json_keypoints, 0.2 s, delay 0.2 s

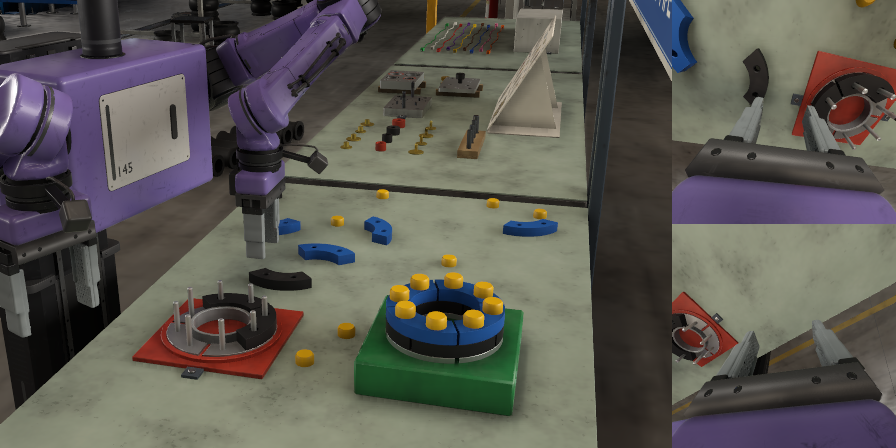R 350 -421 181, 0 0 -100, -16 -99 0, 76. L 331 14 96, 0 -1 -100, 25 -97 1, 57. Base. Camera 1011 -991 595, -45 82 -36, 88 48 0
{"right": {"points": [349.7, -421.2, 300.9, 357.6, -373.7, 181.0, 342.1, -468.2, 180.8]}, "left": {"points": [330.9, 14.5, 216.1, 340.6, -23.5, 96.4, 321.2, 50.5, 95.8]}, "base": [0.0, 0.0, 0.000]}

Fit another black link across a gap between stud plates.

{"right": {"points": [349.5, -421.1, 300.9, 357.6, -373.9, 180.9, 342.0, -468.4, 180.9]}, "left": {"points": [328.0, 62.6, 167.6, 337.8, 25.5, 47.7, 317.6, 99.3, 47.6]}, "base": [0.1, 0.0, 0.000]}
